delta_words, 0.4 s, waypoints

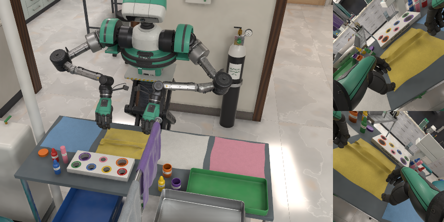R -285 1064 1340, 3 100 -1, -11 -1 -99, 37, tips 15 21 125, 21 73 125, 4 73 125, -13 73 122, -27 76 110. L -86 1064 1305, -3 100 0, 28 0 96, 38, tips 15 -20 124, 21 -73 125, 4 -73 125, -13 -73 122, -28 -75 109. Base. Camera 1115, 0 59 81, 100 -1 0

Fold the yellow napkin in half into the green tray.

R down 13 away 1 tipaway 0 close 13t500505500i500492500m500492500r500494500l500492500 L down 13 away 1 tipaway 0 close 12t500494500i500506500m500505500r500505500l500507500
